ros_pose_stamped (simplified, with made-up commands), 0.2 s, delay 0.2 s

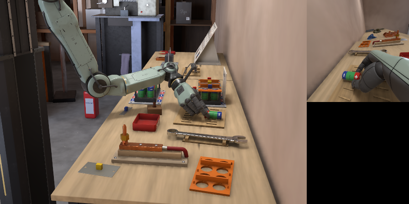R 603 280 32, 73 7 -68, 17 -98 7, 12, tips 19 34 149, 20 79 150, 9 52 77, -13 51 69. Base. Camera 916 -1054 513, -36 88 -31, 92 38 0
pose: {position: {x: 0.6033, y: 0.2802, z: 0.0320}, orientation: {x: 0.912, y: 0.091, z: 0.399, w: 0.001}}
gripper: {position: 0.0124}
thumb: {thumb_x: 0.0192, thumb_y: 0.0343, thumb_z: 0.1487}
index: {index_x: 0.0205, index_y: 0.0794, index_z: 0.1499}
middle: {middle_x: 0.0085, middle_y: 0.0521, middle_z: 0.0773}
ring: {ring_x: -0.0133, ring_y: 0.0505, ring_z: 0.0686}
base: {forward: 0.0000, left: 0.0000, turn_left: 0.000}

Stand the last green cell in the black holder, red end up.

pose: {position: {x: 0.5665, y: 0.2979, z: 0.0676}, orientation: {x: 0.907, y: 0.189, z: 0.375, w: 0.040}}
gripper: {position: 0.0000}
thumb: {thumb_x: 0.0204, thumb_y: 0.0479, thumb_z: 0.1454}
index: {index_x: 0.0223, index_y: 0.0670, index_z: 0.1467}
middle: {middle_x: 0.0085, middle_y: 0.0536, middle_z: 0.0764}
ring: {ring_x: -0.0133, ring_y: 0.0510, ring_z: 0.0675}
base: {forward: 0.0001, left: 0.0000, turn_left: -0.001}
